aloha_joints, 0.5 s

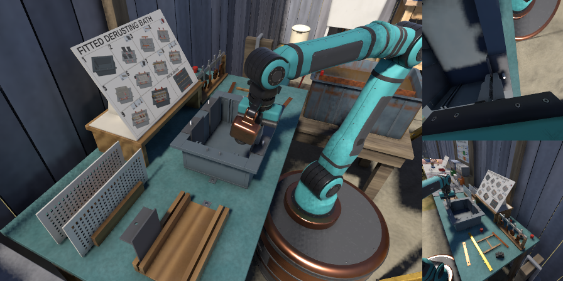R joints -57 -19 111 0 88 -40, 278 332 138, 0 0 -100, -99 -11 0, 4. Base. Camera 84 910 639, 39 -65 -65, -86 -52 0
[-0.993, -0.339, 1.943, -0.001, 1.535, -0.693, 0.03, 0.000, 0.000, 0.000]

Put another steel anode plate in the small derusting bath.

[-0.992, -0.339, 1.946, 0.001, 1.534, -0.693, 0.14, 0.000, 0.000, 0.000]
